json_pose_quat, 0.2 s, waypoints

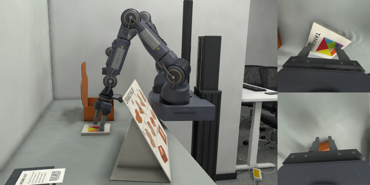R 407 -278 147, 0 0 -100, -96 29 0, 30. L 453 215 30, 27 11 -96, -38 93 0, 83. Base. Camera 341 1423 422, -7 -98 -19, -100 7 1
{"right": {"position": [0.407, -0.278, 0.147], "rotation": [0.001, 0.595, -0.804, -0.001], "gripper": 0.030}, "left": {"position": [0.453, 0.215, 0.030], "rotation": [0.143, -0.189, 0.971, 0.028], "gripper": 0.083}, "base": [0.000, 0.000, 0.000]}

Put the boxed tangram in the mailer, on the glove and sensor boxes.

{"right": {"position": [0.412, -0.243, 0.144], "rotation": [0.001, 0.609, -0.793, -0.001], "gripper": 0.000}, "left": {"position": [0.438, 0.187, 0.027], "rotation": [0.138, -0.198, 0.970, 0.030], "gripper": 0.084}}
